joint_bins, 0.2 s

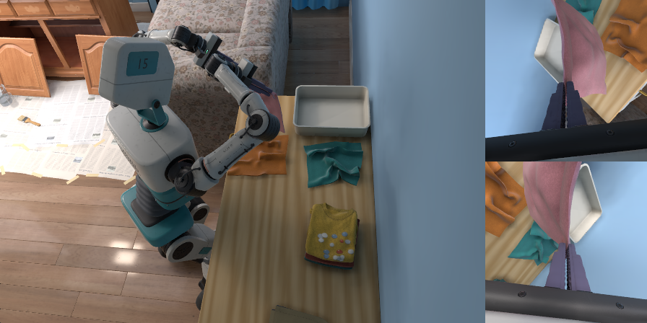R joints 125 21 -89 106 -96 102 -6, 493 -89 354, 63 -21 -75, 77 1 64, 4. L joints 101 47 -63 119 -96 83 -24, 489 104 356, 60 -37 -71, -77 -1 -64, 4. Torso joints 304. Base. Camera -188 -1056 1493, 29 53 -79, 79 -60 -11

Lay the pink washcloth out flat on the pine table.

128 128 128 128 128 128 128 3 128 128 128 128 128 128 128 4 128 128 128 128
